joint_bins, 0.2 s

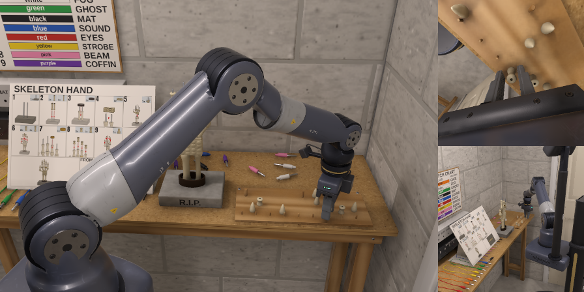R joints 43 64 52 0 64 -123, 501 -411 30, 0 0 -100, 98 -18 0, 26. Torso joints 508. Base. Camera -329 -404 674, 82 28 -50, 31 -95 -1

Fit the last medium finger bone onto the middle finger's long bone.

128 128 128 128 128 128 0 128 128 128 128
